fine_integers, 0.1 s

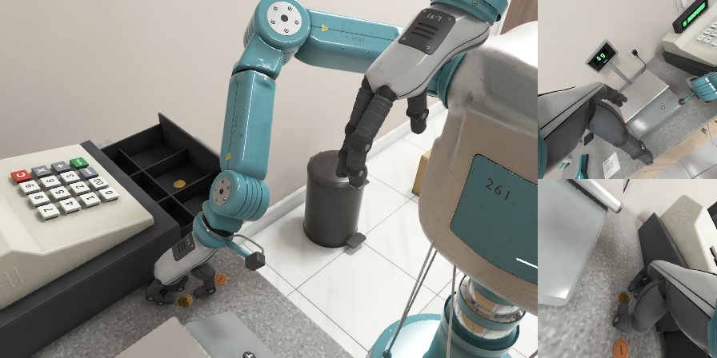R 609 -308 -1, 1 -1 -100, 90 -44 1, 17, tips 17 25 106, 17 69 107, 7 43 75. L 466 -78 373, 0 0 -100, -100 0 0, 96, tips 15 12 123, 21 -106 124, 4 -106 125. Camera 814 126 652, -51 -56 -65, -74 67 0
60881,-30792,-55,26581,16605,33,1665,1685,2462,10640,1709,6926,10726,656,4329,7451,46638,-7752,37263,22215,-22209,3,9600,1516,1196,12310,2120,-10566,12424,407,-10620,12529

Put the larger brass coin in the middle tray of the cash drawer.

60879,-30779,-627,26585,16605,45,1720,1705,2408,10705,1709,6942,10733,657,4330,7464,46626,-7760,37265,22212,-22210,2,9600,1517,1196,12310,2120,-10566,12424,407,-10620,12529
